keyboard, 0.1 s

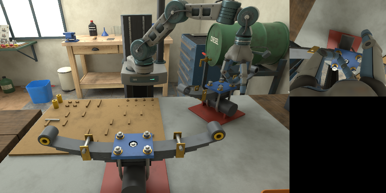R 391 313 738, 0 100 0, -100 0 5, 0, tips 0 -8 153, 98 0 156, 0 10 154, -97 0 156. Base. Camera 487, -1 46 89, 100 2 0

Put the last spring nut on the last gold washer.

> e4
